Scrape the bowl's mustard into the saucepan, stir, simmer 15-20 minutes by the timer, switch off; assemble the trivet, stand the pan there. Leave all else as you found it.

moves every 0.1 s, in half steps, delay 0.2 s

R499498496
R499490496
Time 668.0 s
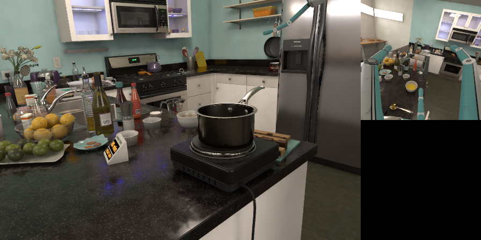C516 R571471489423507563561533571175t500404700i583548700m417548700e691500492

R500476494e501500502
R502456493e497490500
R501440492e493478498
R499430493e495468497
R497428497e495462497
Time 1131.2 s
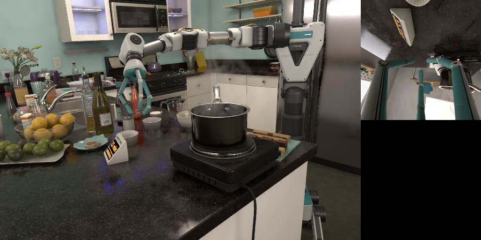C516 R460552467510573433598482496037t500475699i521513699m478513699e510494586

hold
hold
hold
hold
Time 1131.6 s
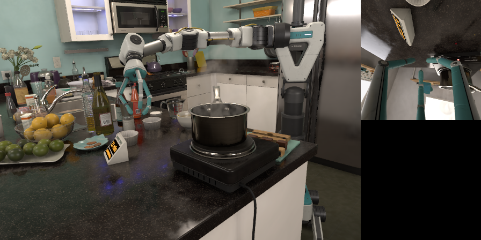C516 R460552467510573433598482496037t500475699i521513699m478513699e510494586

hold
hold
hold
hold
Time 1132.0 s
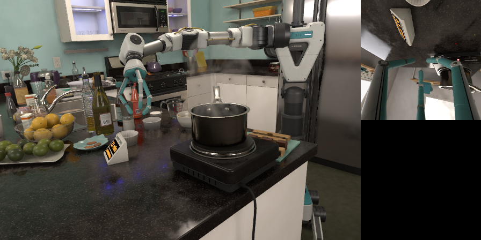C516 R460552467510573433598482496037t500475699i521513699m478513699e510494586

hold
hold
hold
hold
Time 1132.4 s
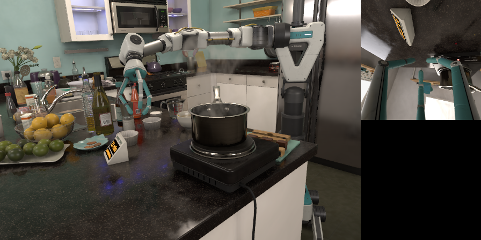C516 R460552467510573433598482496037t500475699i521513699m478513699e510494586

hold
hold
hold
hold
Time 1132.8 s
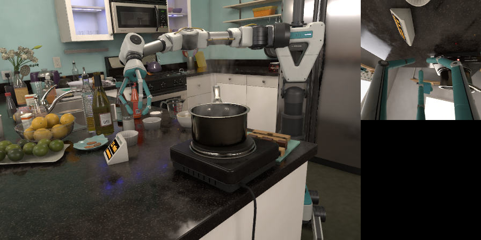C516 R460552467510573433598482496037t500475699i521513699m478513699e510494586

hold
hold
hold
hold
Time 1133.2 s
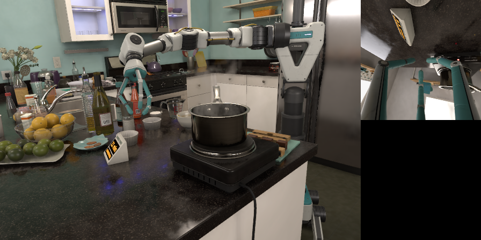C516 R460552467510573433598482496037t500475699i521513699m478513699e510494586

hold
hold
hold
hold
